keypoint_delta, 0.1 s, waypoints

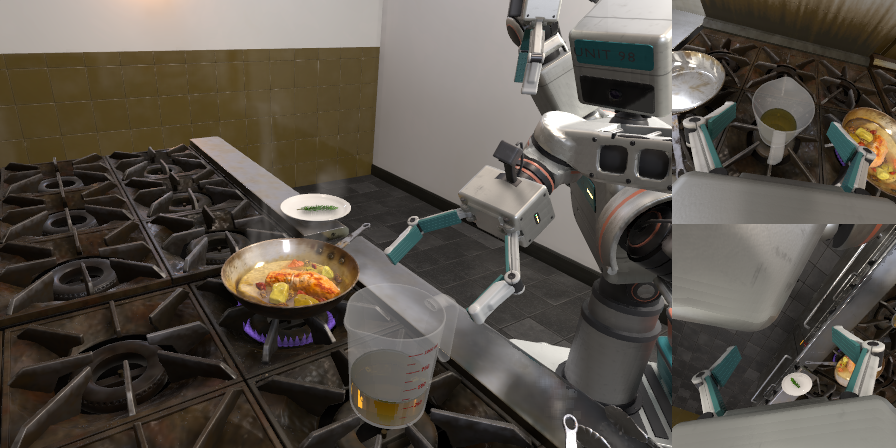R 366 137 956, 0 100 0, -25 0 -97, 144. L 122 317 517, -70 58 -42, -51 0 86, 144. Camera 465, 1 41 91, 100 -3 0

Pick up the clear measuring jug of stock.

R500500500501500505499500496 L491525494499500499500500500
